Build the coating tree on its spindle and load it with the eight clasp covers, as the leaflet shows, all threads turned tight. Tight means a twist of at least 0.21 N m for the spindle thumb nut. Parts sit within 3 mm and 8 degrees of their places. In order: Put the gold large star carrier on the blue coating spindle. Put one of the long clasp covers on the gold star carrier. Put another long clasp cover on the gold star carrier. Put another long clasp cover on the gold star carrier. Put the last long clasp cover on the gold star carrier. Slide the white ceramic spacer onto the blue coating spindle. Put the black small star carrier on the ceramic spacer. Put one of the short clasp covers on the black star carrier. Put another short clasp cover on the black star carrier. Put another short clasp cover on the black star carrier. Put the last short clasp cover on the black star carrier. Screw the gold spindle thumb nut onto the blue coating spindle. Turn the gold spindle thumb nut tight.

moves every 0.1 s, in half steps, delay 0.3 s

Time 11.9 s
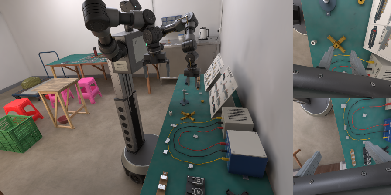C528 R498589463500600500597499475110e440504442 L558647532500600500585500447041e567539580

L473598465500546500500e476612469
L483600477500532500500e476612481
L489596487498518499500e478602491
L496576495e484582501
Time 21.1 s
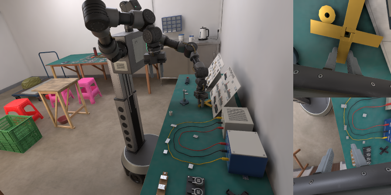C528 R498589463501600500597499475042e440504443 L582698549501600500552499414024e572590596

R531528548517504493500e521530482 L501434498496498503500
R544538571535506485500e508566459 L495404497494498508500
R550542585551508477500 L485396494483494520500
R554544590559510475500 L473400488468490535500
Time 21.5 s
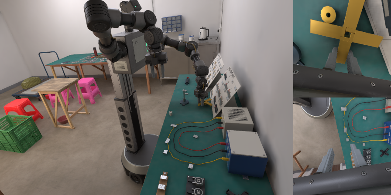C528 R501592469503600506597499474042e443507441 L581691548499600498552499415024e575586599

R556542591561512474500 L464406483455486546500
R558540592561512471500 L457408482451484549500e521502615
R558542592561510471500 L452410484450484551500e508516613
R554542585562510472500 L447410481450486551500e498530603
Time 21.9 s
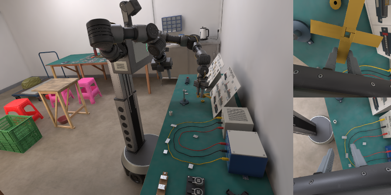C528 R513602487520588543594495466042e443527431 L576670546478595476559494419024e583578618

R553546580564512473500 L441410480450486551500
R550550572562512472500 L439412479451486549500
R546556567562512472500e531636505 L441412480450484551500
R542560561562512472500 L441412483450484551500
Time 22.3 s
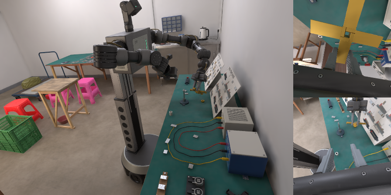C528 R525611506539556573590494457042e445550426 L565652542452566443571491430024e583584640

R535564553554512474500 L444414486454486548500
R527566539540510480500 L450418487457488543500
R517560527524506488500 L458430489466490534500
R510548519513504493500 L465448493480494521500
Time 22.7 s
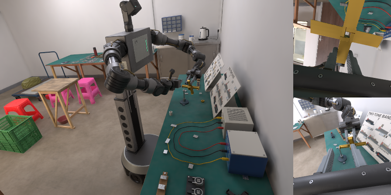C528 R535624519551513585586499448042e453580430 L553634538443523421581496441024e575599654

R505530512 L477466497491496509500
R502514505 L489484499
hold
hold
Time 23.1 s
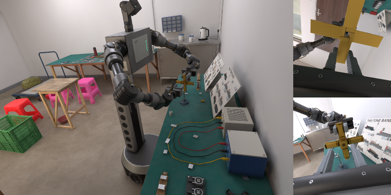C528 R537634524554500584584500446042e456595436 L545622536446500416584500446024e569607658

hold
R509498518499500502500
R521498538
R528498546e544508519
R526500545499498502500e542508520
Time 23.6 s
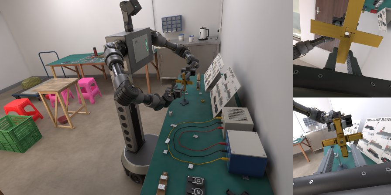C528 R538634524555500584584500445042e457595436 L545622536446500416584500446024e569608658

R522500536e532508517
R515502526e522508514
R507500513
hold
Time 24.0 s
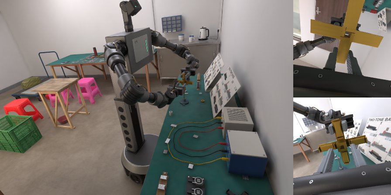C528 R543634534553501584584501446042e466597440 L545622536446500416584500446024e569608658

hold
hold
R500500500500502500460
R500500500500502500460
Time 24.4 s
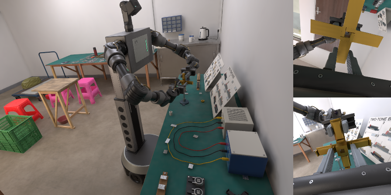C528 R545634536554501584584501446042e467598441 L545622536446500416584500446024e569608658

R500498500500500500460
R500498500500500500462
hold
hold
hold
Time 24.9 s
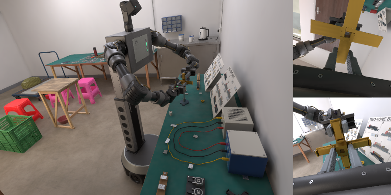C528 R545634536554501584584501446026e467598441 L545622536446500416584500446024e569608658

hold
L497500501500500500518
hold
hold
L500500500
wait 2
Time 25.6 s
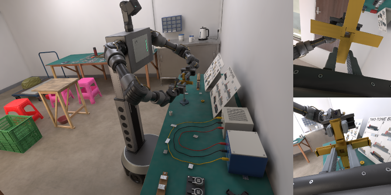C528 R545635536554502584584501446026e467598441 L545622536446500416584500446036e569608658

R497496501501498498500 L505500512
L518500530
R496502495496500503500 L532502555501500498500
R490506488488502510500 L545506578507500495500
